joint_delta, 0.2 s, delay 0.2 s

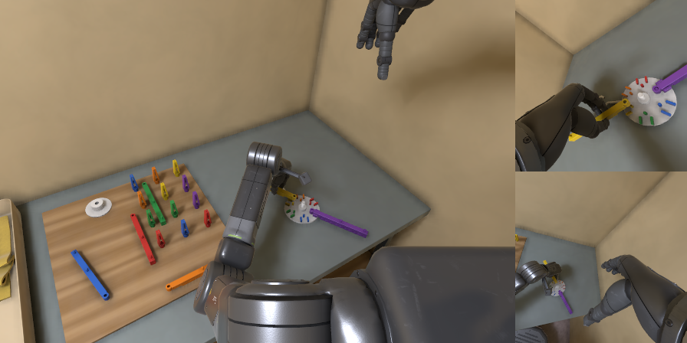R joints 126 9 -82 84 -92 98 -105, 435 45 505, -1 0 -100, 100 0 -1, 96, tips 15 -12 123, 21 106 124, 4 106 125, -13 107 122, -28 104 102. L joints 30 14 -18 86 25 -74 -13, 557 165 46, 4 7 -100, -88 48 0, 10, tips 15 -33 124, 23 -58 126, 6 -58 125, -10 -43 56, -22 -42 51. Torso joints 388. Base. Camera -97 260 741, 72 -4 -69, -2 -100 4

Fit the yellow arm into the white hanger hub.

L482504499498502531488490t500489497i499506498m500505498r500500500l500500500 B500500500
